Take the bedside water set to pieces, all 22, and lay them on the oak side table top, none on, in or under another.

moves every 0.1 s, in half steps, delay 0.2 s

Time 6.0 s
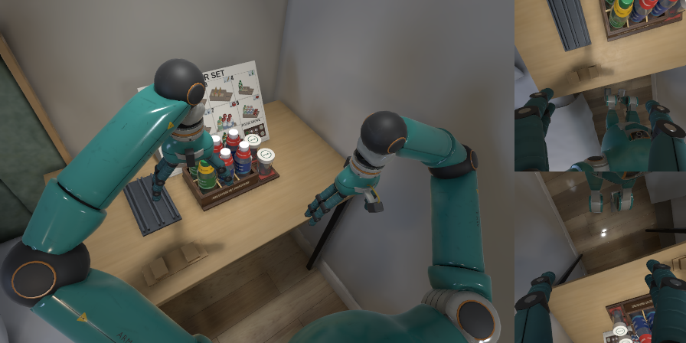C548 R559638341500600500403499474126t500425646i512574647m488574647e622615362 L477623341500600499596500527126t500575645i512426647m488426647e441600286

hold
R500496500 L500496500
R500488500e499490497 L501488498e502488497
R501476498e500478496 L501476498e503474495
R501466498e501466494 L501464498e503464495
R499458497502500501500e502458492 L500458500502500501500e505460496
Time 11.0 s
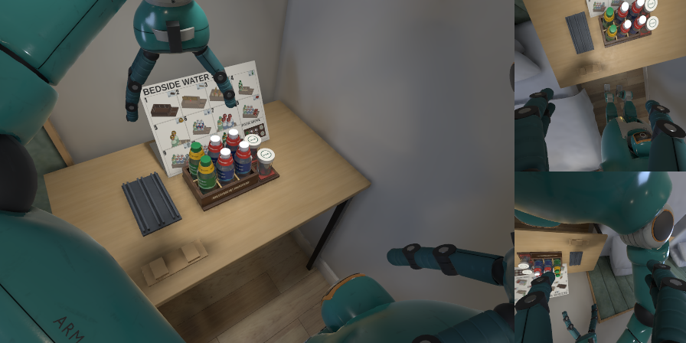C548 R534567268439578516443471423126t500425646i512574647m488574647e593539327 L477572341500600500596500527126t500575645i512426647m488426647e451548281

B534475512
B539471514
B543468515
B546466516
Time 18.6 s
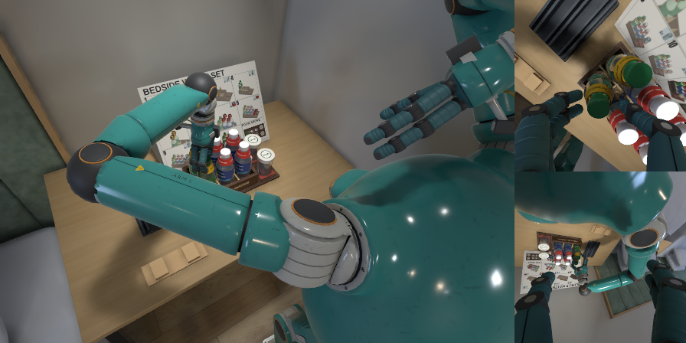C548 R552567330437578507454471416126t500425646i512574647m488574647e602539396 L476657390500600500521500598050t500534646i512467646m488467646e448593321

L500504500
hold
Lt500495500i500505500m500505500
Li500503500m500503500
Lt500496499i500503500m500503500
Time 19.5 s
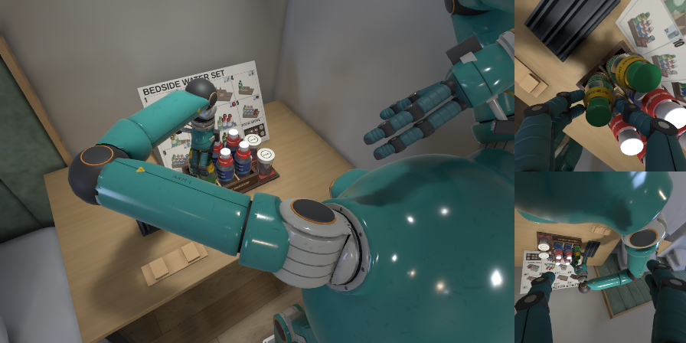C548 R552567330437578507454471416126t500425646i512574647m488574647e602539396 L476660390500600500521500598041t500529645i512471646m488471646e448594321

Lt500498499i500501499m500502499
Lt500494498i500503499m500504499
Lt500490498i500504499m500507499
Lt500493498m500505499
L500494500t500494499
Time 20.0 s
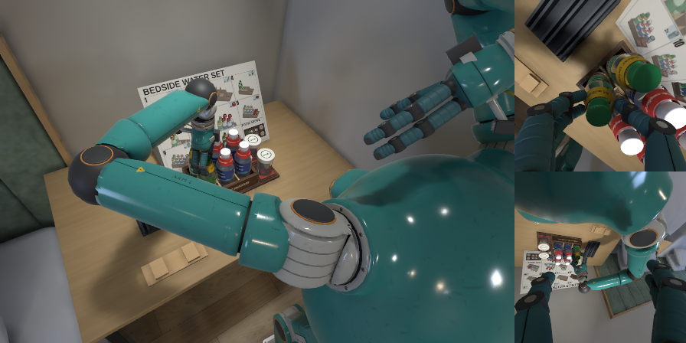C548 R552567330437578507454471416126t500425646i512574647m488574647e602539396 L476660390500600500521500598038t500528645i512474646m488472646e448594321

L500476500m500506499
L500454500499500499500
L501438499
L497438497t500493498
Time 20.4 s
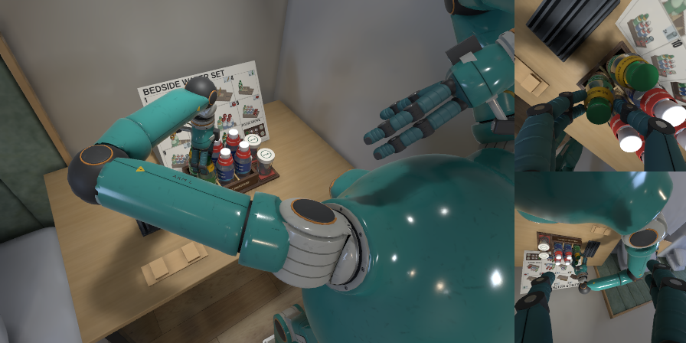C548 R552567330437578507454471416126t500425646i512574647m488574647e602539396 L476658390500600500521500598037t500526645i512474646m488472647e448593321

L483458489i500505499
L464482477t500492498m500507499
L441504461
L425518448i500506499
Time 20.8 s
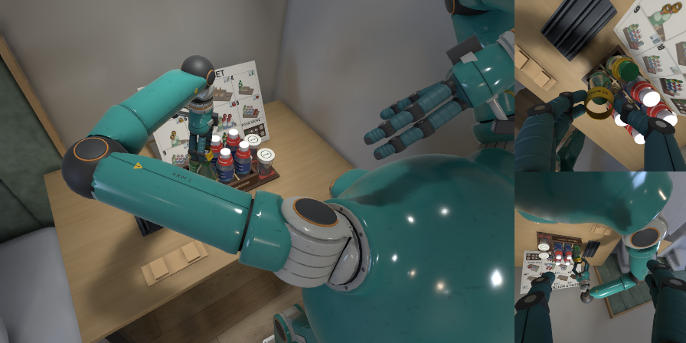C548 R552567330437578507454471416126t500425646i512574647m488574647e602539396 L474646389500600500521500598036t500526645i512474646m488472647e448589319

L416530443e492484427
L413534443m500508498e495486429
L415536444t500492498
L415542444
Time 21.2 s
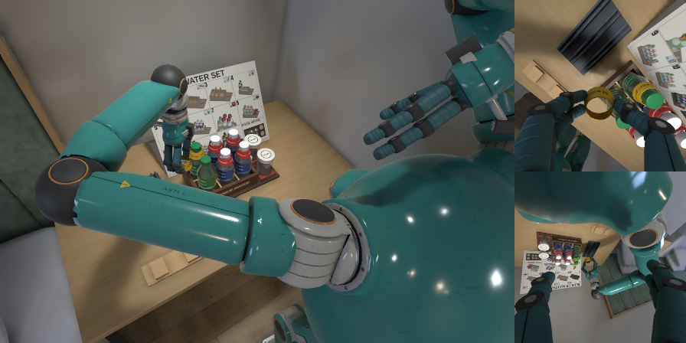C548 R552567330437578507454471416126t500425646i512574647m488574647e602539396 L459649379501600499521500598036t500526645i512474647m488472647e446586306

L416542446
L418546444t500491498
L418548444501500501500
L419550446
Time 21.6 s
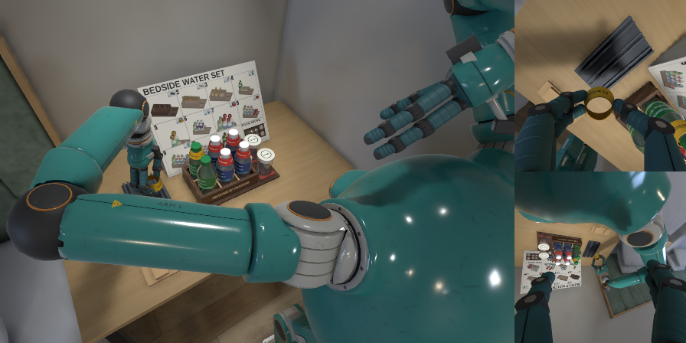C548 R552567330437578507454471416126t500425646i512574647m488574647e602539396 L441657367501600499521500598036t500526645i512474647m488472647e446585294

L421554447
L422556448
L425560451
L428564454
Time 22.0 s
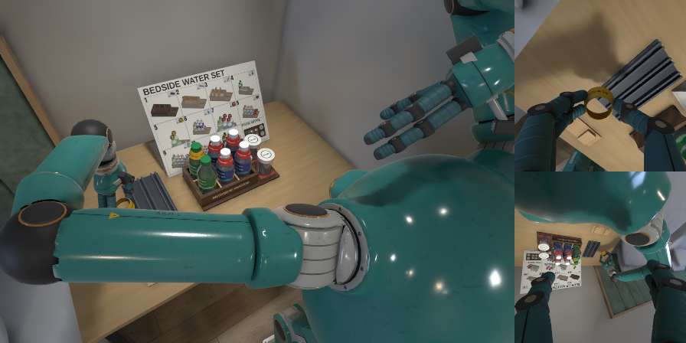C548 R552567330437578507454471416126t500425646i512574647m488574647e602539396 L424668355501600500521500598036t500526645i512474647m488472647e446586288

L438568458
L451566467
L468560478
L483550489
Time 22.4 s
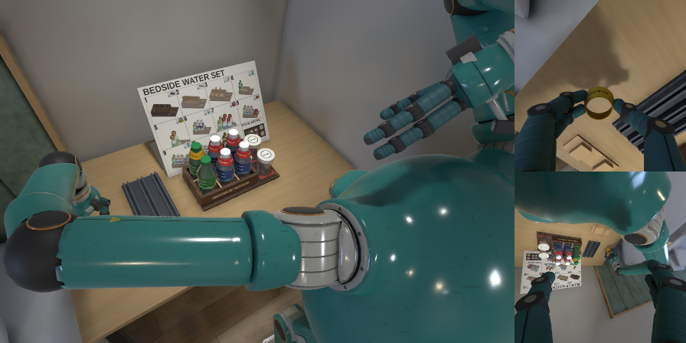C548 R552567330437578507454471416126t500425646i512574647m488574647e602539396 L409682345501600500521500598036t500526645i512474647m488472647e446592288

L493538496
L497524500
L500512500
hold
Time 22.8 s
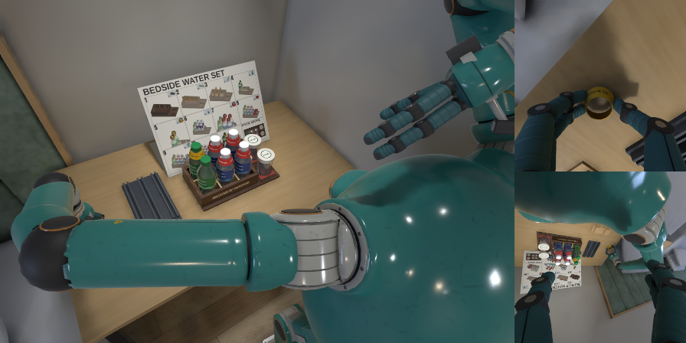C548 R552567330437578507454471416126t500425646i512574647m488574647e602539396 L404693341501600500521500598036t500526645i512474647m488472647e445598291

hold
Lt500492498
L501504499t500496499i500503499m500504499
L501502499t500501500i500499500m500499500
Lt500502500i500498500m500498500
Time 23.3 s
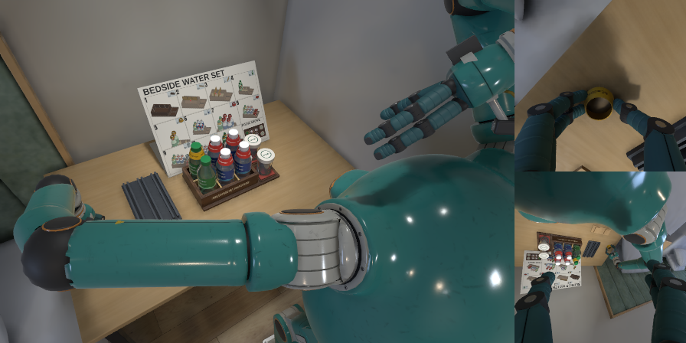C548 R552567330437578507454471416126t500425646i512574647m488574647e602539396 L404694341500600500521500598036t500526645i512474647m488472647e445599291

L500498500t500503500i500497500m500497500
L501474501t500503500i500496500m500496500
L503446503t500507500i500494500m500494500
L513432507m500497500
L526434516t500504500
L546434533
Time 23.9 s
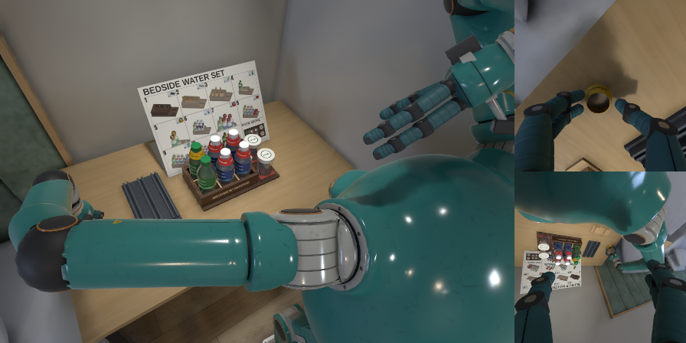C548 R552567330437578507454471416126t500425646i512574647m488574647e602539396 L404689342500600500521500598046t500531645i512469647m488468647e445596289

L565434545
L576438550e503470506
L582444553
L582450556499498499500
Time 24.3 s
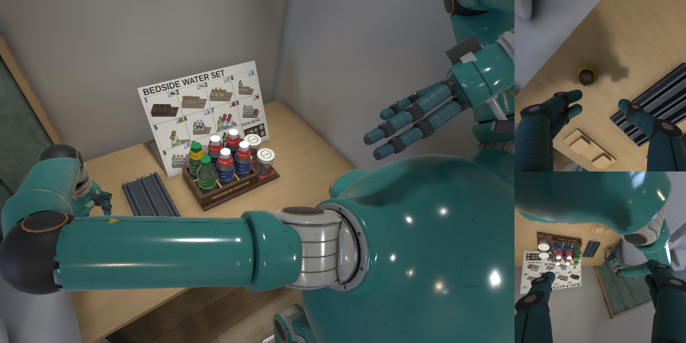C548 R552567330437578507454471416126t500425646i512574647m488574647e602539396 L413674348500600500521500598051t500535645i512467647m488466647e446588287

L587456557
L587456560
L588460558
L588462558
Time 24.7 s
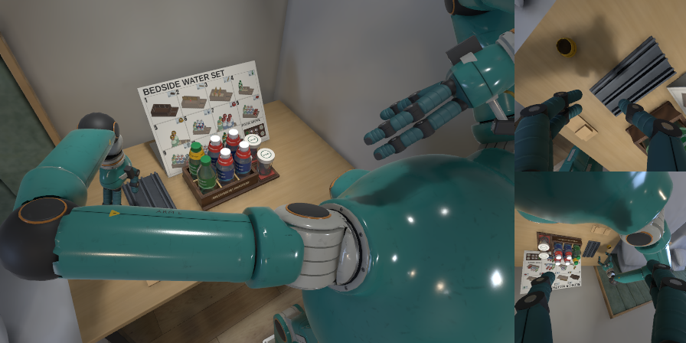C548 R552567330437578507454471416126t500425646i512574647m488574647e602539396 L431663360500600500520500598051t500535645i512467647m488466647e446585290

L589464560
L589468560
L589468560
L591470561e508504576
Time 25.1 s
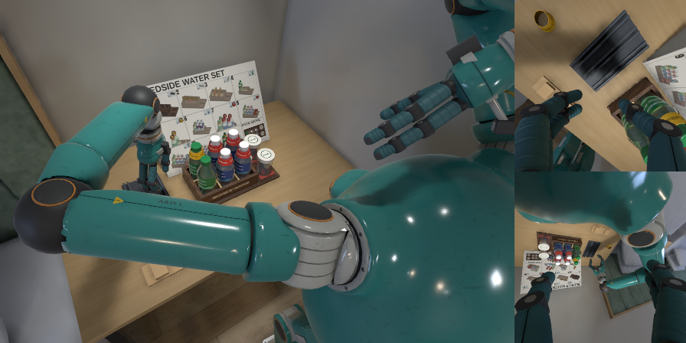C548 R552567329437578507454471416126t500425646i512574647m488574647e602539396 L450654373500600500520500598051t500535645i512467647m488466647e446587299

L591474561e512502580
L589478560e518504583
L585484558
L575490552
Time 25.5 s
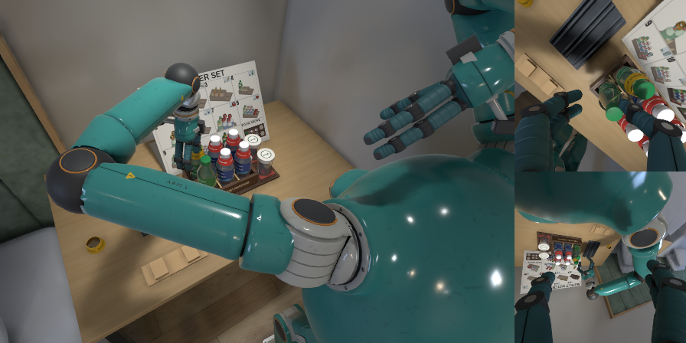C548 R552567329437578507454471416126t500425646i512574647m488574647e602539396 L470648386500600500520500598051t500535645i512467647m488466647e447588315

L562502539
L540510527
L522516515
L509514505
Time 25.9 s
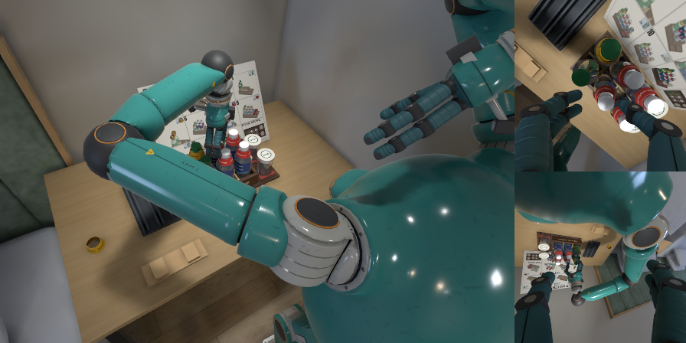C548 R552567330437578507454471416126t500425646i512574647m488574647e602539396 L486646397500600500520500598051t500535645i512467647m488466647e452590331

hold
hold
hold
L500514500
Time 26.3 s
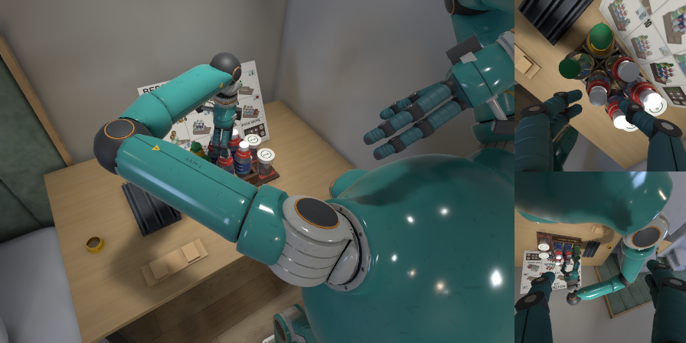C548 R552567330437578507454471416126t500425646i512574647m488574647e602539396 L489648399500600500520500598051t500535645i512467647m488466647e453591334

L499530499
L499540499
L499542499
L501538499501502501500
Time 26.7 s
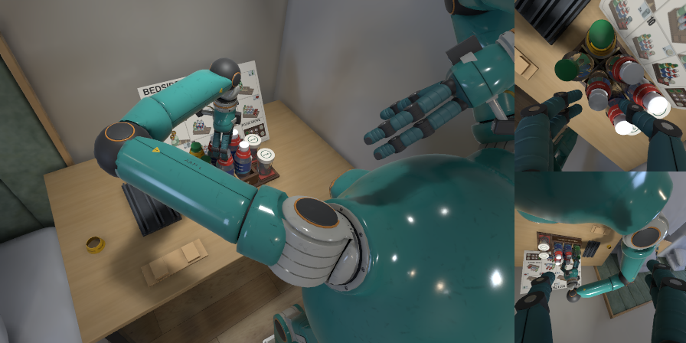C548 R552567330437578507454471416126t500425646i512574647m488574647e602539396 L489652399500600500520500598051t500535645i512467647m488466647e453593334

L501526499
L500514500
hold
L500500500
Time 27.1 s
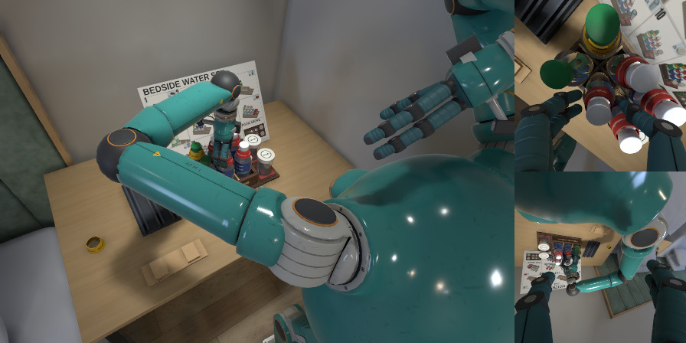C548 R552567330437578507454471416126t500425646i512574647m488574647e602539396 L489659399500600500521500598051t500535645i512467647m488466647e453596334

Lt500496500i500504500m500504500
Lt500489500i500511500m500511500
Lt500497500i500503500m500503500
Lt500498500i500502500m500502500
Lt500499500i500501500m500502500
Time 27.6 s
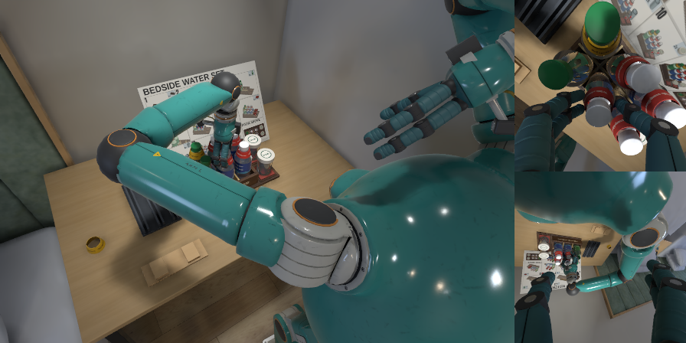C548 R552567330437578507454471416126t500425646i512574647m488574647e602539396 L489660399500600500521500598039t500529646i512473647m488472647e453597334

Lt500494499i500504499m500505499
Lt500491498i500507499m500507499
Lt500491497i500507498m500508498
Lt500492498
Lt500493498i500505499
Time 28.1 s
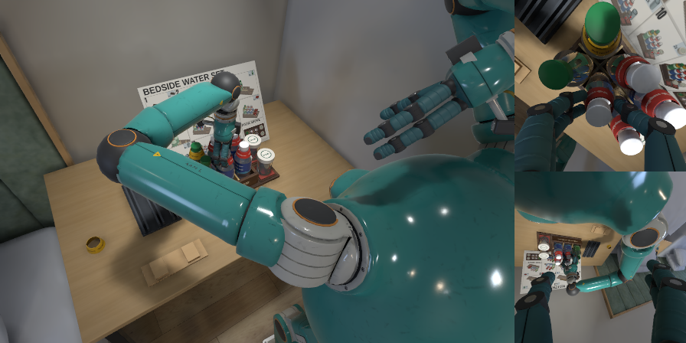C548 R552567330437578507454471416126t500425646i512574647m488574647e602539396 L489660399500600500521500598036t500527645i512474646m488472647e453597334

Lt500495499i500504500m500506499
hold
Li500504499
L500496500t500494499
L500478500
L500456500499500499500
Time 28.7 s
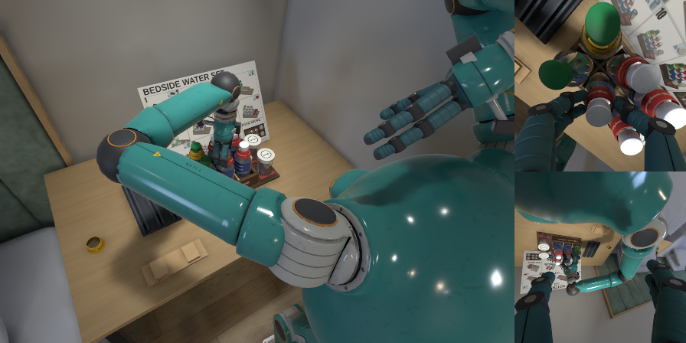C548 R552567330437578507454471416126t500425646i512574647m488574647e602539396 L489659399500600500521500598036t500527645i512475647m488472647e453597334

L500440500
L503438500
L513450501
L528470502
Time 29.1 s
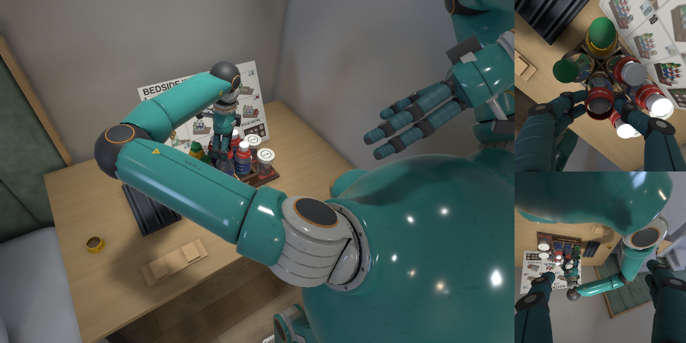C548 R552567330437578507454471416126t500425646i512574647m488574647e602539396 L489651399500600500521500598036t500527646i512475646m488473647e453593334

L555494503
L581514505e522502543
L594530506
L599540506
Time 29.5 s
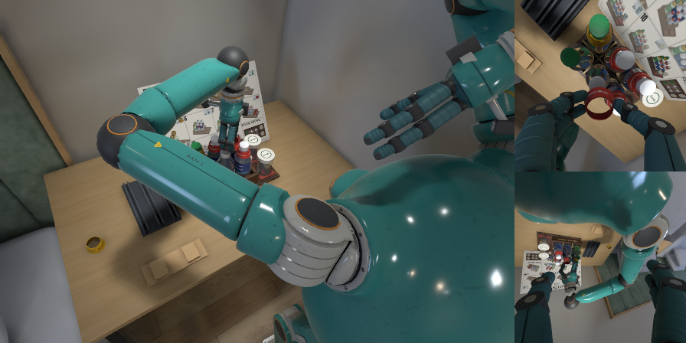C548 R552567329437578507454471416126t500425646i512574647m488574647e602539396 L495644399500600500521500598036t500527646i512475646m488473647e455590337

L599546506
L598552504
L595556504
L592560504
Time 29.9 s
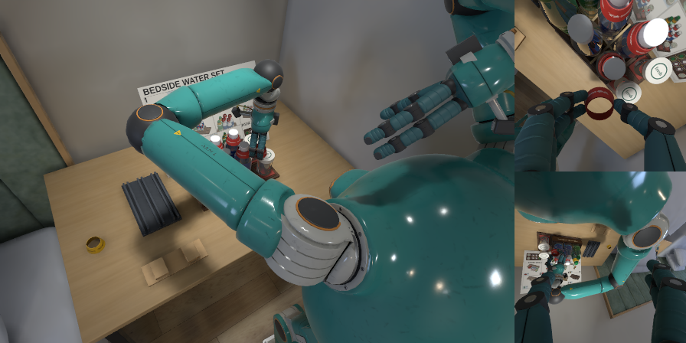C548 R552567330437578507454471416126t500425646i512574647m488574647e602539396 L516652401500600499521501598036t500527646i512475646m488473647e462594350

L591564506
L588566506
L584568505
L579572503
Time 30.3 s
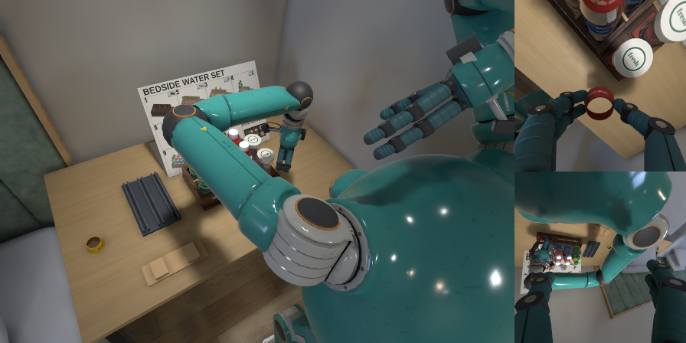C548 R552567330437578507454471416126t500425646i512574647m488574647e602539396 L537665402500600499521501598036t500527646i512475646m488473647e474603362

L571576504t500492498i500505499m500507498
L558574503m500508498
L538564500t500491498i500506499
L521554501
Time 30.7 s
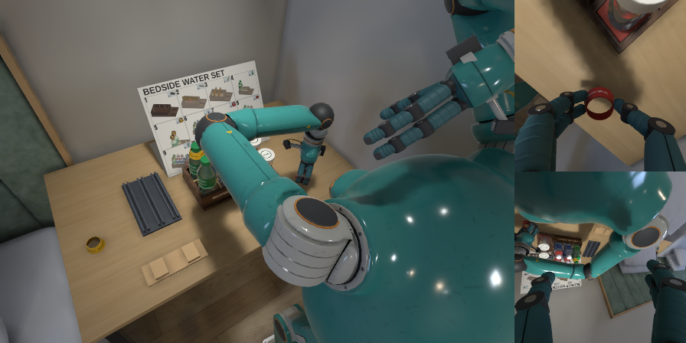C548 R552567330437578507454471416126t500425646i512574647m488574647e602539396 L554681403500600499521501598036t500527645i512475646m488473647e488613370

L507538501t500493498i500504499m500507499
L501526501t500494498i500503499m500506499
L500514500
Li500504499
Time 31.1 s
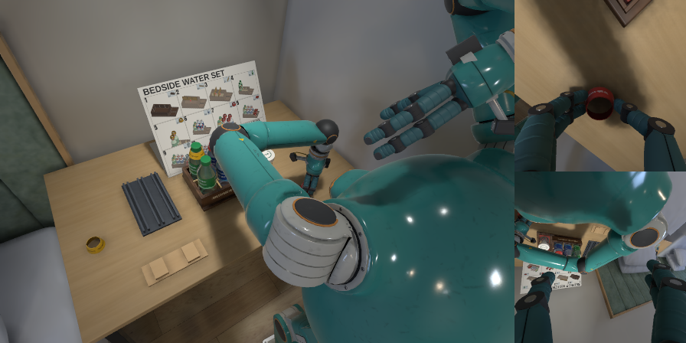C548 R552567330437578507454471416126t500425646i512574647m488574647e602539396 L560693403500600499521500598036t500527646i512475646m488473647e494620371

Li500505499m500507498
Lt500493499i500506499m500508498
Lt500494499i500505499m500506499
L500500500t500498500i500501500m500502500
Lt500501500i500499500m500499500
Lt500502500i500497500m500498500
L500496500t500503500i500496500m500497500
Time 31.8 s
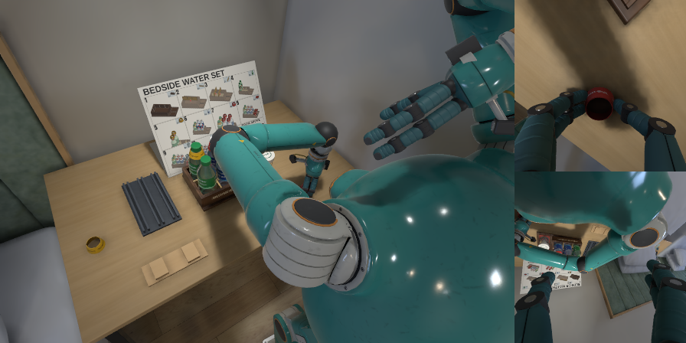C548 R552567330437578507454471416126t500425646i512574647m488574647e602539396 L560694403500600500521500598038t500528645i512473647m488471647e494621370

L499472499t500504500i500496500m500495500
L497444500t500506500i500494500m500495500
L489430500
L475428501i500497500m500499500
L453428503
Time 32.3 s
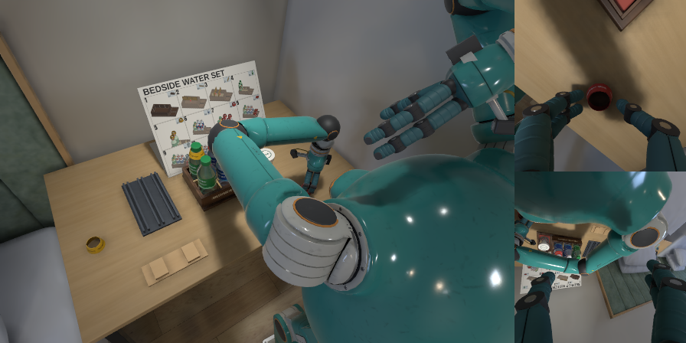C548 R552567330437578507454471416126t500425646i512574647m488574647e602539396 L559686403500600500521500598048t500533645i512468647m488467647e493617371

L437426506
L424428508
L420434507
L417440507
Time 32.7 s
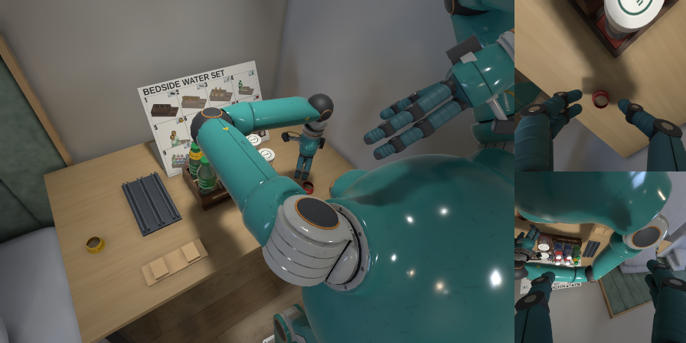C548 R552567330437578507454471416126t500425646i512574647m488574647e602539396 L548670404501600500521500598051t500534645i512466647m488466647e484608368

L414442507t500499500i500501500m500501500
L411444507
L410450508
L410456508
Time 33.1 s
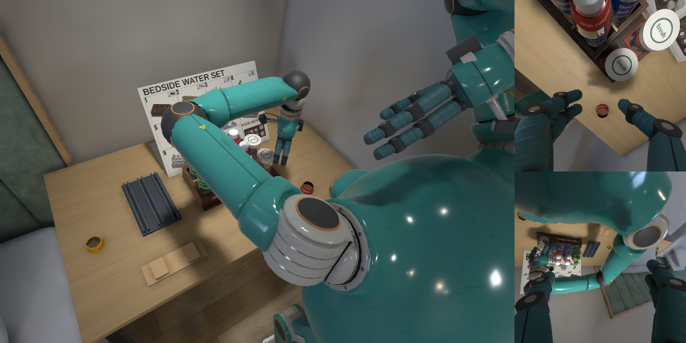C548 R552567330437578507454471416126t500425646i512574647m488574647e602539396 L530657406501600500521500598051t500534645i512467647m488466647e472599360

L413460508e465470459
L422470506
L438482505501498501500
L459500503
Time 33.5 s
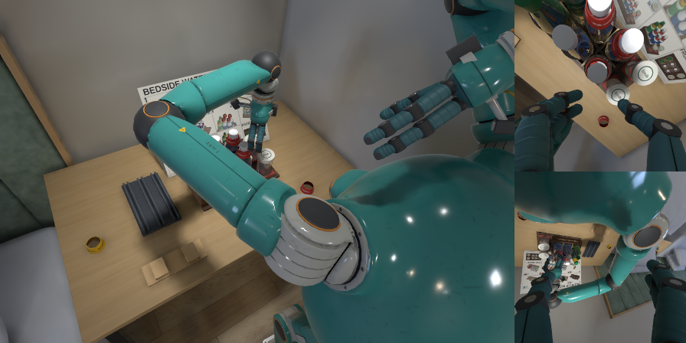C548 R552567330437578507454471416126t500425646i512574647m488574647e602539396 L510648407501600500521500598050t500534645i512467647m488467647e463593351

L476510502
L490510502
hold
L500500500
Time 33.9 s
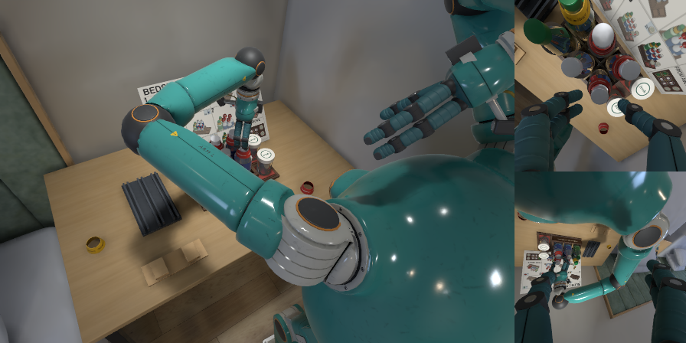C548 R552567330437578507454471416126t500425646i512574647m488574647e602539396 L502648408500600500520500598050t500534645i512467647m488467647e460592346

hold
L500502500
L500514500
L500530500497500500500
L500542500
L500544503
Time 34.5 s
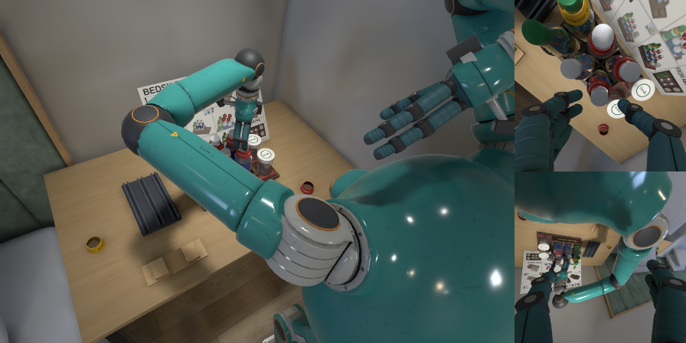C548 R552567330437578507454471416126t500425646i512574647m488574647e602539396 L502649408500600500520500598050t500534645i512467647m488467647e460593346

L500538500
L500526500
L500516500
hold
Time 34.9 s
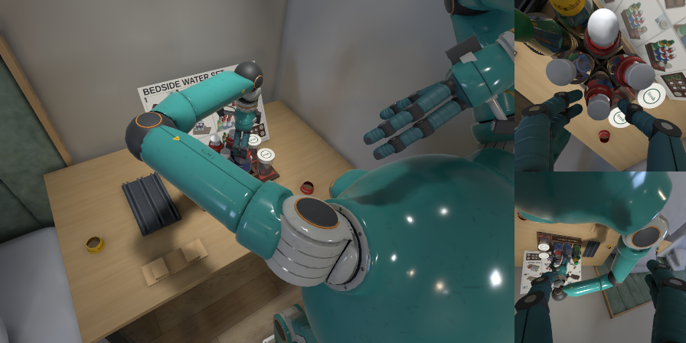C548 R552567330437578507454471416126t500425646i512574647m488574647e602539396 L502658408500600499520501598050t500534645i512467647m488467647e460597347

L500500500
Lt500496500i500504500m500505500
Lt500493500i500507500m500507500
Lt500496499i500503499m500503499
Lt500498500i500503500m500503500
